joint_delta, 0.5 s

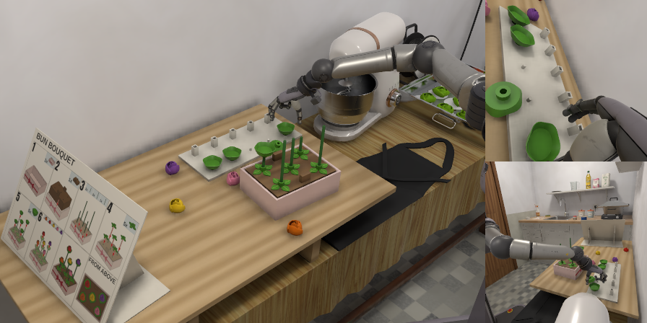R joints 86 90 78 75 -96 -38 15, 456 -572 185, 0 0 -100, 91 -42 0, 72, tips 13 -3 104, 20 81 105, 6 81 105, -8 34 55. Torso joints 703. Base. Camera 870 934 1167, -15 -79 -59, -99 17 2

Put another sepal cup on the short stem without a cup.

R489492487492504523504489t500506500i500495500m500495500r500500500 B500500500
